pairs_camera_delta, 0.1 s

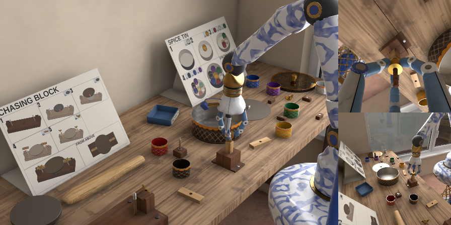R 200 70 1582, 0 88 48, 33 -46 83, 21, tips 0 -17 146, 16 10 146, -16 10 146. Base. Camera 941, -1 -88 -48

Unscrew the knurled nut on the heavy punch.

position x=+0 y=+0 z=+0 rotation rx=+0.0 ry=-26.2 rz=-14.7 grip=-15 thumb thumb_x=+0 thumb_y=+13 thumb_z=-6 index index_x=-15 index_y=-10 index_z=-8 middle middle_x=+15 middle_y=-8 middle_z=-8 | base forward=+0 left=+0 turn_left=+0.0
